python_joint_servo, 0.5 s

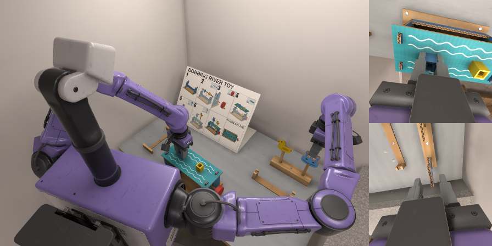R joints 93 77 99 78 -47 -126 -22, 495 -543 197, 0 0 -100, 93 -38 0, 36. L joints 149 -11 48 107 -8 -53 54, 361 -55 141, 0 0 -100, -38 -92 0, 22. Torso joints 739. Base. Camera -171 -330 898, 65 30 -70, 36 -93 -7
right.servo_j([1.615, 1.336, 1.721, 1.361, -0.826, -2.197, -0.386])
right.gripper.move(0.036)
left.servo_j([2.599, -0.194, 0.830, 1.873, -0.141, -0.928, 0.942])
left.gripper.move(0.022)
torso.move(0.739)
base.move(0.000, 0.000, 0.000)

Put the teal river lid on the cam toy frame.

right.servo_j([1.503, 1.359, 1.655, 1.390, -0.961, -1.933, -0.526])
left.servo_j([2.598, -0.192, 0.830, 1.874, -0.140, -0.929, 0.941])
left.gripper.move(0.000)
